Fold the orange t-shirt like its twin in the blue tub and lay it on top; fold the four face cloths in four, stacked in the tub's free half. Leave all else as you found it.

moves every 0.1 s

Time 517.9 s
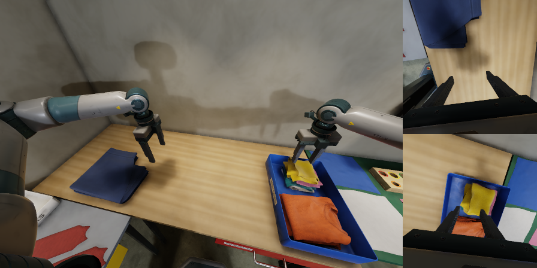C541 R614623345509600499599491486062e650553272 L446619355505600499521500598099e365550320

hold
R497494500
hold
hold
hold
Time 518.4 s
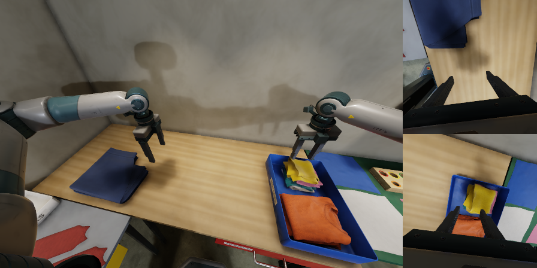C541 R611619345509600498599491486062e649552273 L446619355505600499521500598099e365550320

R496496497500499501510 L499498498500500500504
R492493494500497502520 L500497497500500500508
R485488489501496502500 L500495494
R479484484501496502511 L500493492501500500504
R472480480500496503500 L500491490
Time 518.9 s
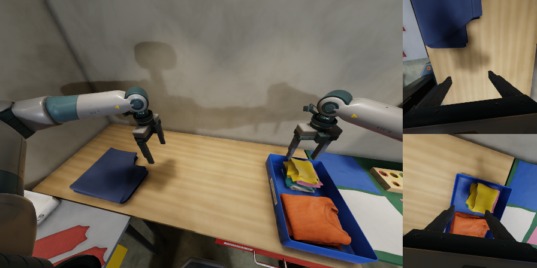C541 R608617343507600499599493489092e650551272 L446618354505600499521500598111e365550319

R468477478500495503510 L500489489500500500504
R466478478500495503500 L501489489
R466479477500495502507 L501489490500500500503
R465482478500494502500 L501490489
R463484477499492502506 L501490489500500500503
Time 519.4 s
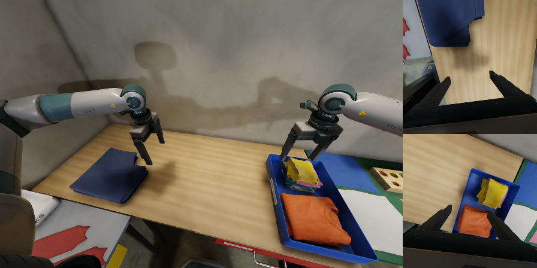C541 R595608335504600500600496496109e650548272 L446614350505600499521499598118e364548318

R459486477499491502500 L501490489
R457487476499491502507 L501489489500500500503
R457487477500491502500e489490516 L501490489
R460488478500491502506 L500490490500500500504
R468491482500490502500 L500492491
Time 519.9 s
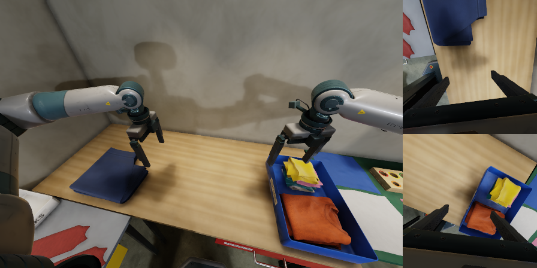C541 R578603326502600501600498509128e646544278 L447610347505600500521499598128e363547318

R475494486499491502500 L500494493
R486496492499493502500
hold
hold
hold
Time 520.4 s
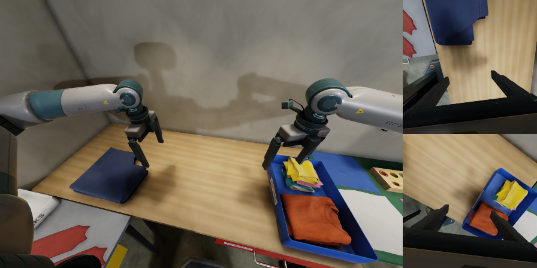C541 R572602323500600500598500518128e645543280 L447609345505600499521500598128e363546317

hold
hold
hold
L499499499
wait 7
R499499499
hold
hold
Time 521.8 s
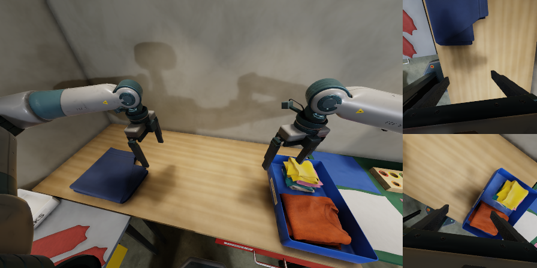C541 R572602323500600500598500517128e645543280 L446609345505600499521500598128e363546317

hold
hold
hold
hold
hold
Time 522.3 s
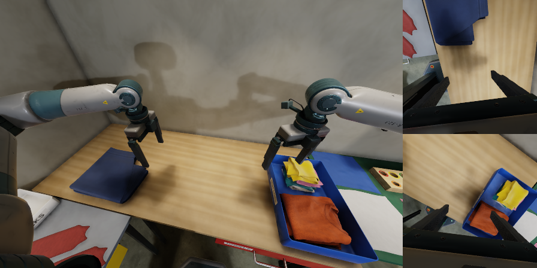C541 R572602323500600500598500517128e644543280 L446609345505600499521500598128e363546317

hold
hold
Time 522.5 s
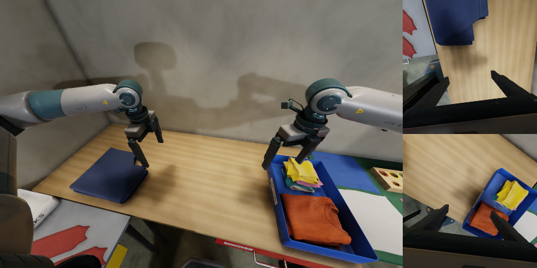C541 R572602323500600500598500517128e644543280 L446609345505600499521500598128e363546317

hold
hold
hold
hold
hold
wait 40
done
